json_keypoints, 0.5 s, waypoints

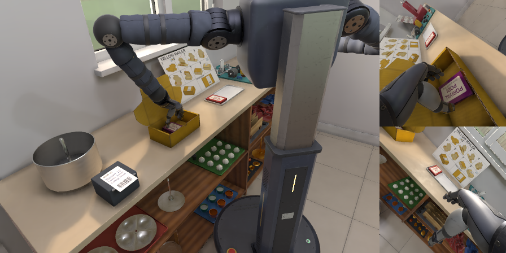R 442 -223 922, 4 8 -100, 50 86 9, 96, tips 15 -12 123, 21 106 124, 4 106 125, -12 106 122, -28 102 103. L 253 396 848, 15 15 -98, -71 70 0, 76, tips 15 -2 125, 21 -92 126, 4 -93 125, -13 -95 121, -28 -95 107. Base. Camera -771 388 1433, 85 -5 -52, -11 -99 -8
{"right": {"points": [436.6, -231.8, 1041.8, 412.6, -272.6, 917.2, 470.6, -172.7, 927.3], "thumb": [14.7, -12.2, 123.0], "index": [21.5, 105.6, 124.2], "middle": [3.7, 106.2, 125.3], "ring": [-12.2, 106.4, 121.5], "little": [-27.6, 102.4, 103.3]}, "left": {"points": [235.4, 378.8, 965.5, 219.2, 430.0, 848.0, 287.2, 362.7, 848.3], "thumb": [15.3, -2.0, 124.9], "index": [21.2, -92.4, 125.6], "middle": [4.3, -92.9, 125.3], "ring": [-12.6, -94.5, 121.1], "little": [-28.0, -94.9, 107.1]}, "base": [0.0, 0.0, 0.000]}

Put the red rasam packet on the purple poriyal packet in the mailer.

{"right": {"points": [435.8, -232.9, 1041.8, 411.9, -273.6, 917.2, 469.9, -173.7, 927.4], "thumb": [14.8, -12.2, 123.0], "index": [21.4, 105.9, 124.6], "middle": [3.7, 106.3, 125.3], "ring": [-12.1, 106.6, 121.5], "little": [-28.0, 104.6, 101.9]}, "left": {"points": [274.2, 322.6, 1009.2, 256.8, 374.8, 891.7, 326.8, 305.4, 891.9], "thumb": [15.3, 0.0, 124.9], "index": [21.3, -92.8, 125.4], "middle": [4.3, -93.9, 125.3], "ring": [-12.5, -95.1, 121.1], "little": [-27.9, -94.7, 107.2]}, "base": [0.1, 0.0, 0.000]}
